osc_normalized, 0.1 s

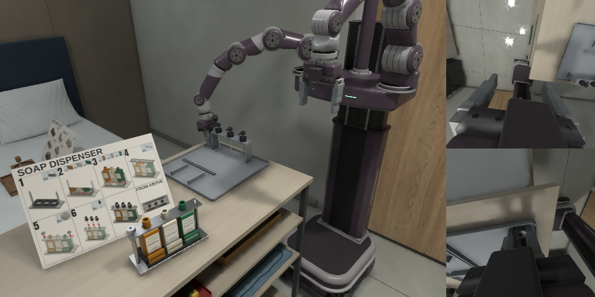R 379 -497 21, -1 25 -97, -100 -7 0, 24. L 467 122 384, 0 0 -100, 0 -100 0, 94. Base. Camera 1255 578 692, -59 -67 -45, -73 68 -4

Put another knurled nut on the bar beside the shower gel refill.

[0.000, 0.000, 0.031, 0.000, 0.000, 0.000, 0.99, 0.000, 0.000, 0.000, 0.000, 0.000, 0.000, -1.00, 0.000, 0.000, 0.000]
